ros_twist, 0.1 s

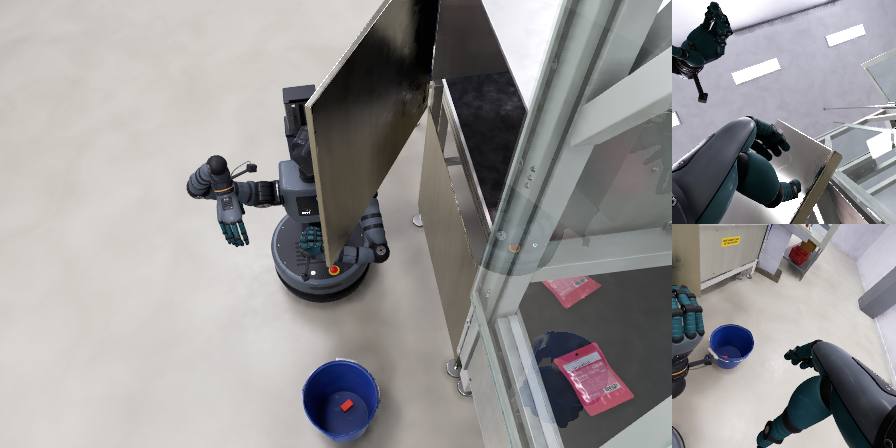R 331 -227 866, -2 13 -99, 100 4 -1, 96, tips 15 -12 123, 21 106 124, 4 106 125, -13 107 122, -28 104 102. L 400 24 808, 42 70 59, -7 67 -74, 41, tips 15 -19 125, 21 -75 126, 4 -76 125, -13 -76 122, -28 -78 110. Camera 1382 34 2360, -56 2 -83, 11 99 -5

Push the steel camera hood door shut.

right_twist: {linear: {x: 0.000, y: 0.000, z: 0.000}, angular: {x: 0.00, y: 0.00, z: 0.00}}
right_gripper: {position: 0.096}
right_thumb: {thumb_x: 0.000, thumb_y: 0.000, thumb_z: 0.000}
right_index: {index_x: 0.000, index_y: 0.000, index_z: 0.000}
right_middle: {middle_x: 0.000, middle_y: 0.000, middle_z: 0.000}
right_ring: {ring_x: 0.000, ring_y: 0.000, ring_z: 0.000}
right_little: {little_x: 0.000, little_y: 0.000, little_z: 0.000}
left_twist: {linear: {x: 0.081, y: 0.182, z: 0.004}, angular: {x: -0.18, y: 0.02, z: 0.24}}
left_gripper: {position: 0.042}
left_thumb: {thumb_x: 0.000, thumb_y: 0.000, thumb_z: 0.000}
left_index: {index_x: 0.000, index_y: 0.000, index_z: 0.000}
left_middle: {middle_x: 0.000, middle_y: 0.000, middle_z: 0.000}
left_ring: {ring_x: 0.000, ring_y: 0.000, ring_z: 0.000}
left_little: {little_x: 0.000, little_y: 0.000, little_z: 0.000}
